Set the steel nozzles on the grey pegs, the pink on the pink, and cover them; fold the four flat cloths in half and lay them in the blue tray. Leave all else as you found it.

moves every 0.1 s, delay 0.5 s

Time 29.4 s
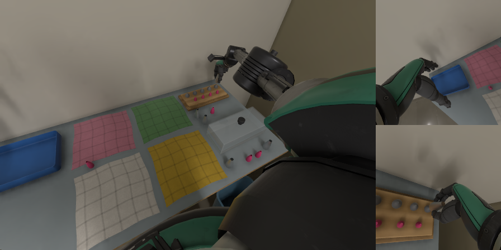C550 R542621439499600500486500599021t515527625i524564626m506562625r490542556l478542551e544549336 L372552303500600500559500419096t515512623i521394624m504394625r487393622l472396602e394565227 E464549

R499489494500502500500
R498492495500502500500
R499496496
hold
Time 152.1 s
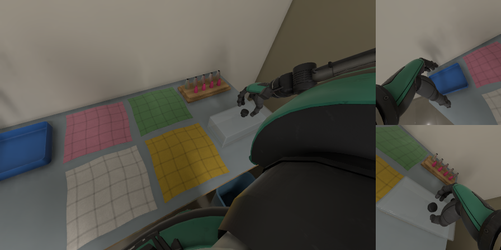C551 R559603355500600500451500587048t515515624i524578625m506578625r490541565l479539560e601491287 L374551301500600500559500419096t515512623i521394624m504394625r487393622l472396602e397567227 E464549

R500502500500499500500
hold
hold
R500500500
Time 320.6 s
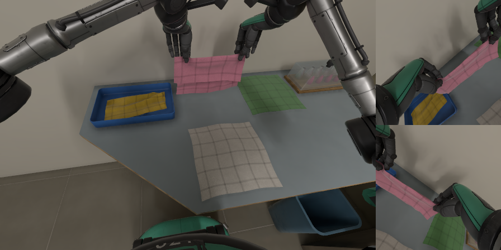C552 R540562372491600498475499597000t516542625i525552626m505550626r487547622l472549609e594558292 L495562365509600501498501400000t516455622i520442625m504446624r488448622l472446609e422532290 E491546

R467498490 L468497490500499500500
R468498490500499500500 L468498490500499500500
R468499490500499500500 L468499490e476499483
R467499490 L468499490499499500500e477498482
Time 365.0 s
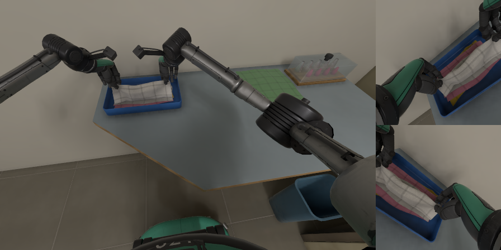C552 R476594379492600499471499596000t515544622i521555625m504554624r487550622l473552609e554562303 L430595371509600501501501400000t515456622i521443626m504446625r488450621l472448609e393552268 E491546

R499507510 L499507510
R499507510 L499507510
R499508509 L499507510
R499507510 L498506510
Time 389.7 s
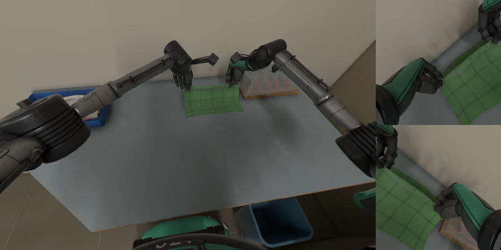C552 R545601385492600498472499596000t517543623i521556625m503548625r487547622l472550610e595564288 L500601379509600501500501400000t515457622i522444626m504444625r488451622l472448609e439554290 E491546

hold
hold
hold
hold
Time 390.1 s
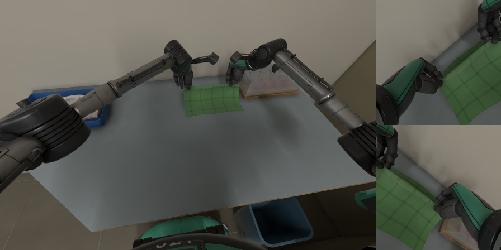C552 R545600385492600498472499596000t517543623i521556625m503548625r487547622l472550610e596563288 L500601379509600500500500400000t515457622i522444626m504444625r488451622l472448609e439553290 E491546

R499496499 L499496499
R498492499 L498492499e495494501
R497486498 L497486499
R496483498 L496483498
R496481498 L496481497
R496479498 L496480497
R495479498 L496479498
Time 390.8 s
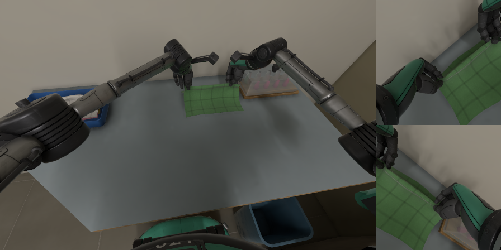C552 R545599385492600498472499596000t517543623i521556625m503548625r487547622l472550610e596563288 L500600379509600500500500400000t515457622i522444626m504444625r488451622l472448609e439553290 E491546

R494479498 L495479498
R493479498 L494479498
R493479498 L493479498
R491478498 L491478498
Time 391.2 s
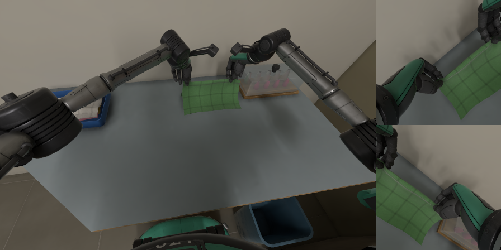C552 R544592384492600498472499596000t517543623i521556625m503548625r487547622l472550610e596561289 L498593378509600501500501400000t515457622i522444626m504444625r488451622l472449609e435550291 E491546

R489477498 L489477497
R487477498 L487477497
R486477499 L487477497500499500500e489489500
R486478499 L486478498e488489499
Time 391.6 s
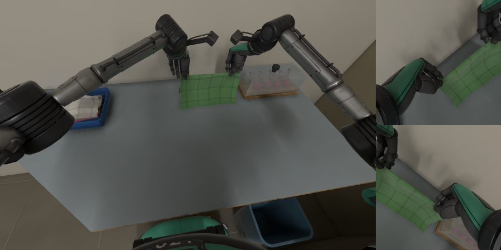C552 R541585383492600498472499596000t517543623i521556625m503548625r487547622l472550610e595559291 L496585377509600501500501400000t515457622i522444626m504444625r488451622l472449609e433548291 E491546

R485478498500499501500 L485478498e489490499
R483480498 L483480498e488493498
R480482498 L481482498e486494496
R476487498 L476486498
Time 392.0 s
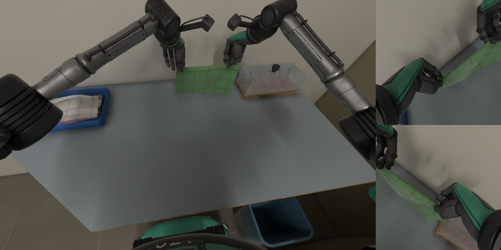C552 R537576383492600498472499596000t517543623i521556625m503548625r487547622l472550610e593557293 L492576376509600501500501400000t515457622i522444626m504444625r488451622l472449609e430545291 E491546

R473489499 L472489498
R470492499 L470493498
R469493499 L470494499
R469495498 L469495499
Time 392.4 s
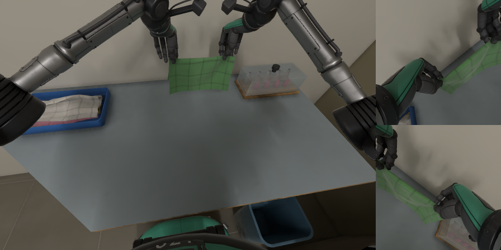C552 R529566382491600498471499596000t517543623i521556625m503548625r487547622l472550610e588553298 L484567375509600501501501400000t515457622i522444626m504444625r488451622l472449609e423541290 E491546

R469496498 L469495499
R469496498 L469496498
R469497498 L470497498
R470497499e481493507 L469498498e482498490
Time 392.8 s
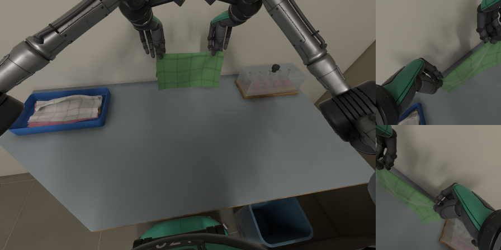C552 R520563382491600498471499596000t517543623i521556625m503548625r487547622l472550610e583552301 L474564375509600501501501400000t515457622i522444626m504444625r488451622l472449609e418540288 E491546

R470498499 L469499499
R470498499 L469498499
R469500498 L470499499
R469500499 L469499499
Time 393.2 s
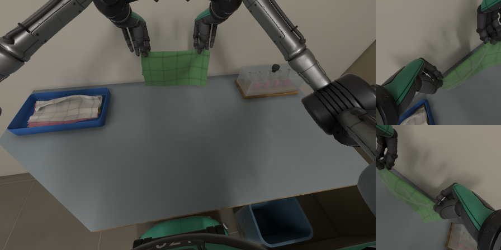C552 R506562381491600498471499596000t517543623i521556625m503548625r487547622l472550610e573551305 L460562374509600501501501400000t515457622i522444626m504444625r488451622l472449609e409541284 E491546

R469500499 L469500499
R469500499 L469500498
R469499498 L469500498
R469499498 L469499498
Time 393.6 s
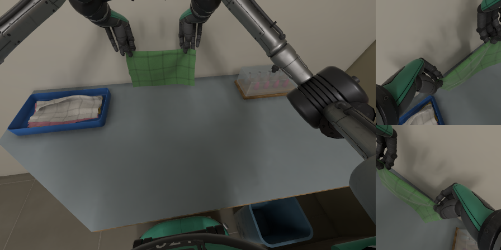C552 R495561381491600498471499596000t517543623i521556625m503548625r487547622l472550610e567549307 L450562374509600501501501400000t515457622i522444626m504444625r488451622l472449609e404541281 E491546

R469499499 L470500499
R471499499501500500500 L471499499
R474499499 L474500499e490496491
R479500499 L479500499e492496493
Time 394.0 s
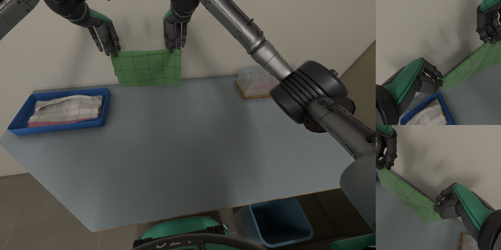C552 R481561380491600498471499596000t517543623i521556625m503548625r487547622l472550610e555547309 L435562373509600501501501400000t515457622i522444626m504444625r488451622l472449609e397541275 E491546

R485499499 L484499499
R492499499 L492499500
L497499500
R500500500
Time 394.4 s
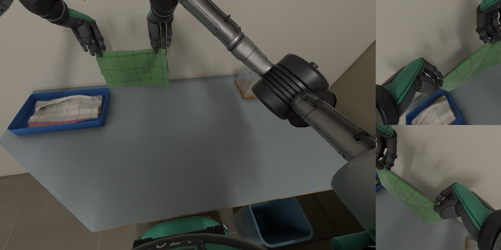C552 R469561379491600498471499596000t517543623i521556625m503548625r487547622l472550610e545544309 L424562372509600501501501400000t515457622i522444626m504444625r488451622l472449609e393541272 E491546

hold
hold
hold
B500501500
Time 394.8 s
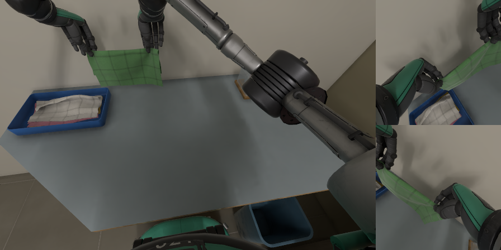C552 R465561379491600498471499596000t517543623i521556625m503548625r487547622l472550610e541543309 L419562372509600501501501400000t515457622i522444626m504444625r488451622l472449609e392540271 E491546

B500507500
B500517499
B499528499
B499537499
R495499499500500499500 B499545499
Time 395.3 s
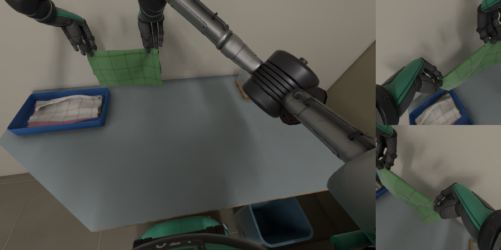C552 R465561379491600499471499596000t517543623i521556625m503548625r487547622l472550610e541543309 L419562372509600501501501400000t515457622i522444626m504444625r488451622l472449609e392540271 E491546

R498499499 B499552499
B498557499
B498559499
B498560498
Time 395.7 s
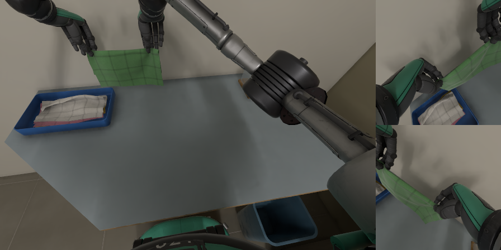C552 R465561379491600498471499596000t517543623i521556625m503548625r487547622l472550610e541543308 L419562372508600501501501400000t515457622i522444626m504444625r488451622l472449609e391540271 E491546

B499560499
B499557499
B499552499
B498545499
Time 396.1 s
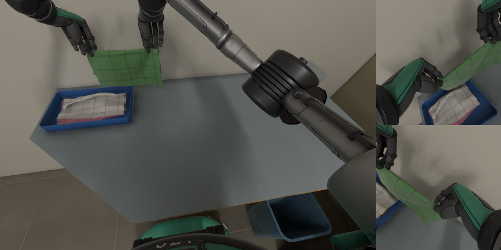C552 R465561379492600498471499596000t517543623i521556625m503548625r487547622l472550610e541543309 L419562372508600501501501400000t515457622i522444626m504444625r488451622l472449609e392540271 E491546

B499537499
B499527499
L503499500 B500517499
hold
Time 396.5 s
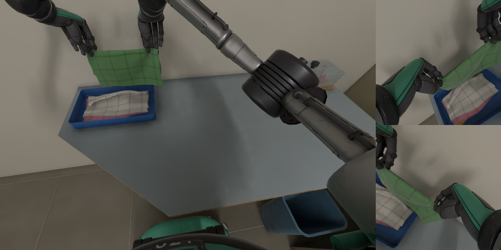C552 R465561379492600498471499596000t517543623i521556625m503548625r487547622l472550610e542543309 L420562372509600501501501400000t515457622i522444626m504444625r488451622l472449609e393540271 E491546

hold
hold
hold
hold
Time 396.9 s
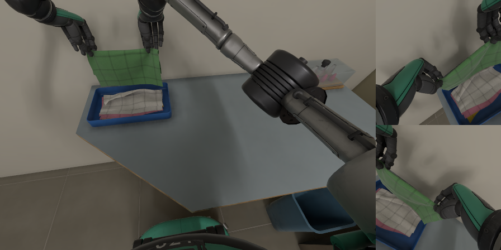C552 R465561379492600499471499596000t517543623i521556625m503548625r487547622l472550610e542543309 L420562372509600501501501400000t515457622i522444626m504444625r488451622l472449609e393540271 E491546

hold
hold
hold
hold
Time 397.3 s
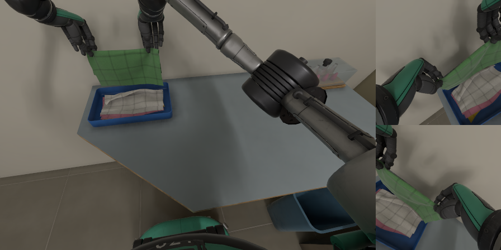C552 R465561379491600498471499596000t517543623i521556625m503548625r487547622l472550610e540543308 L419562372508600501501501400000t515457622i522444626m504444625r488451622l472449609e391540271 E491546

hold
hold
hold
hold
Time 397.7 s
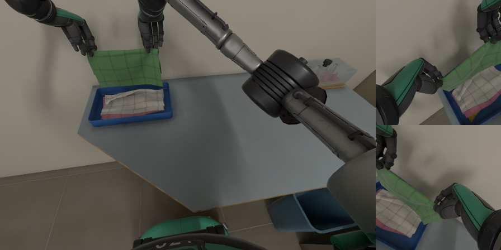C552 R465561379492600498471499596000t517543623i521556625m503548625r487547622l472550610e541543309 L419562372509600501501501400000t515457622i522444626m504444625r488451622l472449609e392540271 E491546

hold
hold
hold
R500502501 L500502500
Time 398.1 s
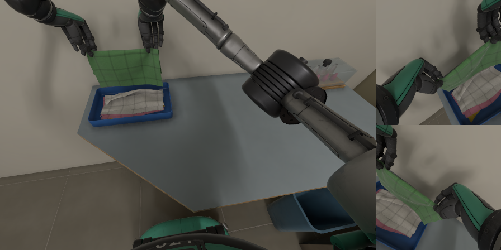C552 R465561379492600498471499596000t517543623i521556625m503548625r487547622l472550610e541543309 L419562372509600501501501400000t515457622i522444626m504444625r488451622l472449609e392540271 E491546

R499504502 L499504501
R499507504 L499507503
R498508505 L498508504500499500500
R499510506500499500500 L498510504
R498511506 L498511504
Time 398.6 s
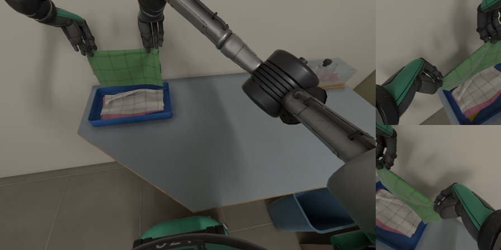C552 R465561379492600498471499596000t517543623i521556625m503548625r487547622l472550610e541543309 L419562372509600501501501400000t515457622i522444626m504444625r488451622l472449609e392540271 E491546

R499511505 L499511503
R498510503 L499511502
R499510501 L499510501
R500509500 L500509499
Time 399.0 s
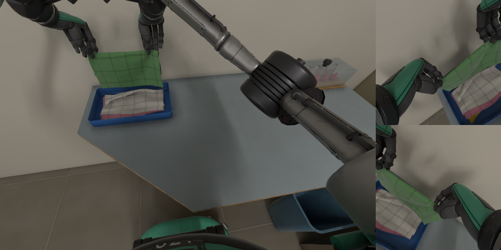C552 R464564381492600498471499596000t517543623i521556625m503548625r487547622l472550610e540543308 L419565373509600501501501400000t515457622i522444626m504444625r488451622l472449609e392541271 E491546

R501509498 L501509497
R501509496 L501509495
R501510494 L501509494
R501509493 L501509493
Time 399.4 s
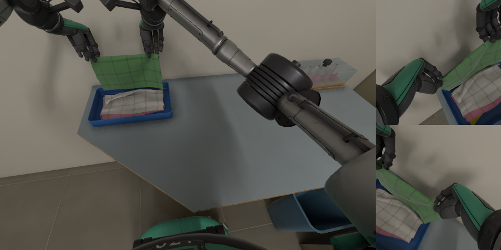C552 R463569383492600498470499595000t517543623i521556625m503548625r487547622l472550610e539545308 L418570375508600501502500400000t515457622i522444626m504444625r488451622l472449609e393543271 E491546

R501510492 L501510492
R501510492 L501510492
R501510493 L501509493
R501510494 L501510495
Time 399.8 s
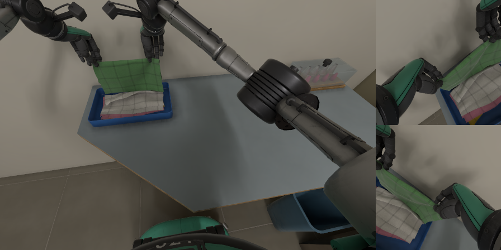C552 R464572382492600498470499595000t517543623i521556625m503548625r487547622l472550610e540547307 L418573374509600501502501400000t515457622i522444626m504444625r488451622l472449609e392545270 E491546

R501510496 L501510496
R501511498 L501511498
R501511499 L500511499
R500509500 L500510500
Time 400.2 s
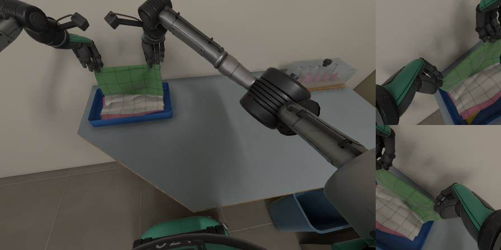C552 R464576379491600499470499595000t517543623i521556625m503548625r487547622l472550610e542550307 L419577371508600501502501400000t515457622i522444626m504444625r488451622l472449609e390547267 E491546

R500507500t501520491 L500507500500499500500
R500505500 L500505500
R500503499i499488496l500499500
Rm502492496 L500501500
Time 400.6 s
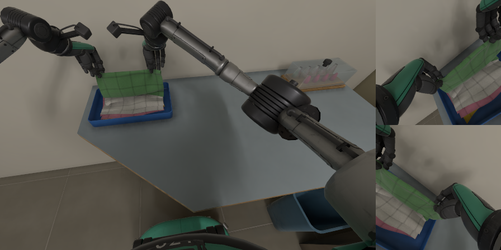C552 R464581378491600499470499596000t517543623i521556625m503548625r487547622l472550610e544554306 L419582369508600501502501400000t515457622i522444626m504444625r488451622l472449609e389549265 E491546

Ri499488495
Rt501521490i499488495
hold
Rm500491495
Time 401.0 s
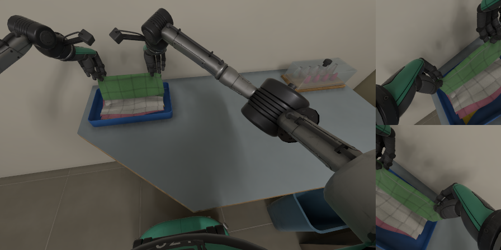C552 R464584378491600498470499596000t517544623i521556625m503548625r487547622l472550610e544555306 L419585370509600501503501400000t515457622i522444626m504444625r488451622l472449609e390550265 E491546

hold
hold
hold
hold
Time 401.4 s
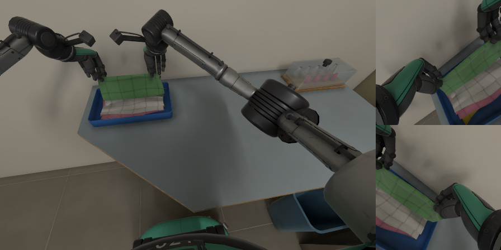C552 R464584378491600498470499596000t517543623i522556625m505548626r487547622l472549610e544555306 L419585370508600501503501400000t515457622i522444626m504444625r488451622l472449609e390550265 E491546

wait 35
R500501499 L500501498
R501503497 L501503497
R501506495 L501506496
R501508494 L501508495
R501509493 L501509493
R501510492 L501510493
R502510492 L501510493
R502510492 L501510493
R502510492 L501510492
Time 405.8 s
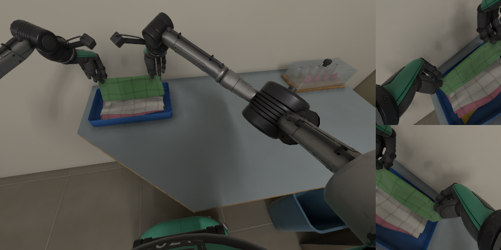C552 R464586376491600499470499596000t517543623i522556625m505548626r487547622l472549610e545556305 L419587369508600501503501400000t515457622i522444626m504444625r488451622l472449609e389550264 E491546

R501510492e507504499 L501510492e495500493
R501510492e507504498 L502509492
R501510492 L501509492
R501510491 L501510492
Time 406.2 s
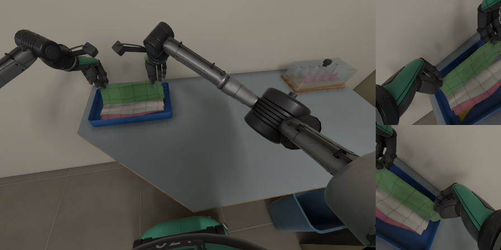C552 R465590373491600499471499596000t517543623i522556625m505548626r487547622l472549610e547560304 L420591366508600501503501400000t515457622i522444626m504444625r488451622l472449609e388552261 E491546

R501510491 L501510492
R502510492 L502509492
R502510492 L501509492
R502510492 L501510492
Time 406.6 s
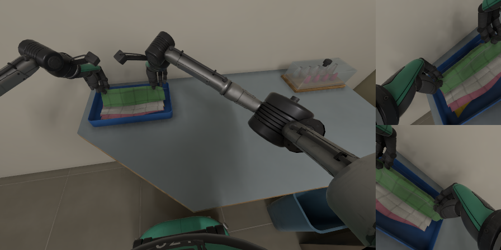C552 R466595370491600499471499596000t517543623i522556625m505548626r487547622l472549610e550563303 L420595362508600501503501400000t515457622i522444626m504444625r488451622l472449609e386553258 E491546

R501510491499499500500 L502510492
R501509492 L502509492
R501508493 L501508493
R501507494 L500506494
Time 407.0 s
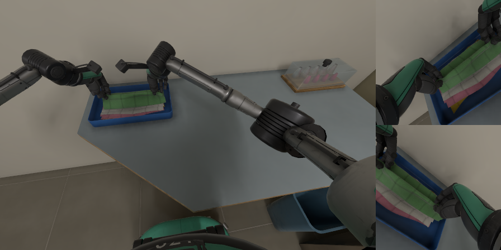C552 R466599367491600499471499596000t517543623i522556625m505548626r487547622l472549610e552565302 L421599359508600501503501400000t515457622i522444626m504444625r488451622l472449609e385554256 E491546

R501505496 L500505495
L501503497
R500501499
R500500499
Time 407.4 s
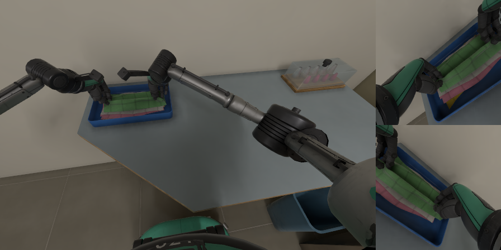C552 R467602364491600498470499595000t517543623i522556625m505548626r487547622l472549610e553568300 L421603356508600501503501400000t515457622i522444626m504444625r488451622l472449609e384555253 E491546

hold
hold
hold
hold
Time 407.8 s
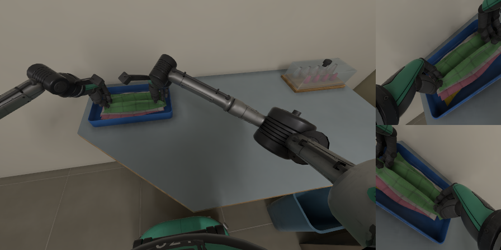C552 R467604363491600498470499595000t517543623i522556625m505548626r487547622l472549610e554569300 L421605355508600501503501400000t515457622i522444626m504444625r488451622l472449609e383555252 E491546

L500499500
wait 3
R500499498 L500499498
R500498497 L500498497
R501498496 L500498496
R501498495 L500498495
R501498495 L501498495
R501498495 L501498495
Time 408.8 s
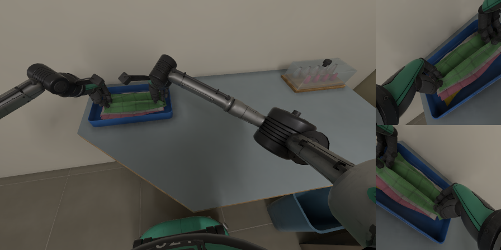C552 R467604362491600498470499595000t517543623i522556625m505548626r487547622l472549610e554569300 L421604355508600501503501400000t515457622i522444626m504444625r488451622l472449609e383555252 E491546

R501499496 L501499495
R501500496 L500499496
hold
hold
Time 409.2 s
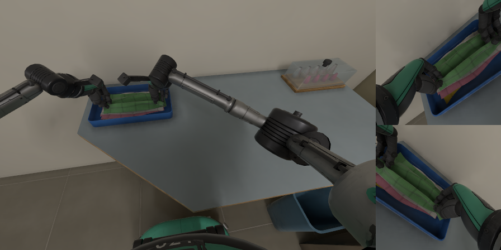C552 R467603360491600498470499595000t517543623i522556625m505548626r487547622l472549610e555569299 L422604353508600501503501400000t515457622i522444626m504444625r488451622l472449609e382554251 E491546

hold
R500499499 L501500499
R500499498t500515494i499491497m499495497r500502500l500503500 L501500497t502487494i498511495m501504498r500497500l500498500
R501500497t499499499i499500499m499506499r500508500l499511501 Lt500502500i499500498m500497500r500492500l500493500
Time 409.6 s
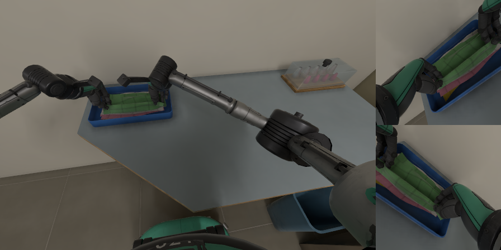C552 R467603359491600498470499595000t517543623i522556625m505548626r487547622l472549610e556570299 L422603352508600501503501400000t515457622i522444626m504444625r488451622l472449609e382554250 E491546

R501500497t498495501i499500500m500507499r500508500l500508500 L500499497t500507502i499498500m500498501r500492500l500492500
R501499497t498488502i499506501m500514500r500509499l501512499 L500499497t500514502i499492500m500493501r500492499l501492500
R500498496t498491502i500503501m500508500r500506500l501504499 L501499496t500510502i500495501m500497501r500495500l501494500
R500498496t499491500i500507500m500508500r500509500l500507500 L501499496t500509501i500492500m500493500r500491500l500492500
R500498496t500498500i500501500m500501500r500504501l500502500 L501498496t500502500i500499500m500499500r500496501l500496500
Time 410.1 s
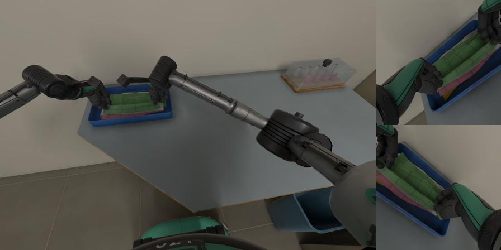C552 R467603358491600498470499595000t517543623i521557625m504549625r487550622l472553610e556570299 L422604351508600501503501400000t515457622i522444625m504443625r488447622l472446609e382554249 E491546

R501497497t500494500i500506500m500506500r500507500l500507500 L500496497t500506500i500494500m500494500r500493500l500493500
R501495497t500498500i500502500m500502500r500503500l500503500 L500494497t500501500i500499500m500499500r500499500l500498500
R501491497t500493500i500507500m500507500r500507500l500508500 L500490498t500506500i500494500m500494500r500494500l500494500
R500487497t500491500i500509500m500509500r500509500l500510500 L501487497t500508500i500492500m500492500r500492500l500492500
